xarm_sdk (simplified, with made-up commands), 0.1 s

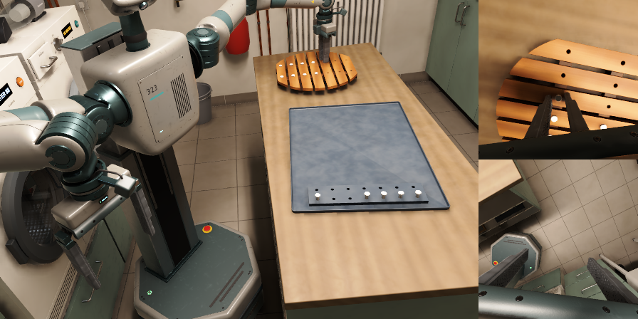R 402 -450 243, 0 0 -100, 0 -100 0, 128. L 216 877 52, 0 -1 -100, 78 -62 1, 28. Base. Camera 901 -672 791, -51 62 -60, 82 56 -12
right.set_servo_cartesian([402.1, -450.2, 243.5, -179.9, 0.1, 0.0])
right.set_gripper_position(850)
left.set_servo_cartesian([216.2, 876.7, 52.4, 179.5, 0.3, 51.7])
left.set_gripper_position(183)
base.move(0.0, 0.0, 0.0)

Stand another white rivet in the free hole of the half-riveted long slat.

right.set_servo_cartesian([402.3, -449.8, 243.5, -179.9, 0.1, 0.0])
left.set_servo_cartesian([217.1, 875.9, 58.5, 179.6, 0.3, 51.7])
base.move(0.0, 0.1, 0.0)
